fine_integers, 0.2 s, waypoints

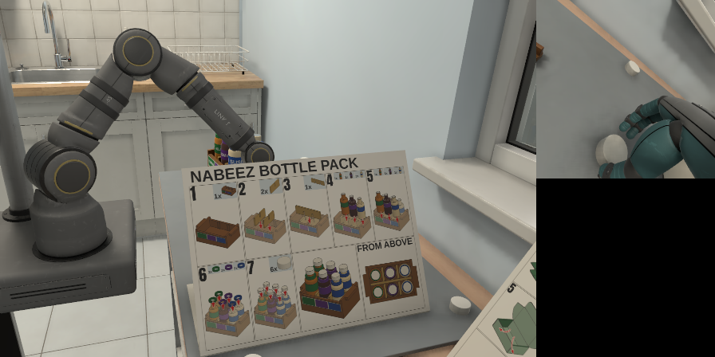R 549 -17 32, 0 0 -100, 92 -38 0, 44, tips 13 11 105, 17 68 105, 3 68 105. Base. Camera 219 -835 540, 26 88 -39, 96 -28 2
54934,-1701,3215,-26088,-17459,14,4371,1307,1137,10456,1748,6776,10544,348,6760,10518,0,0,0

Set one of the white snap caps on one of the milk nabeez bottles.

54932,-1747,2550,-26136,-17498,-29,3069,1313,1751,10457,1746,5901,10547,351,5940,10517,0,-2,0
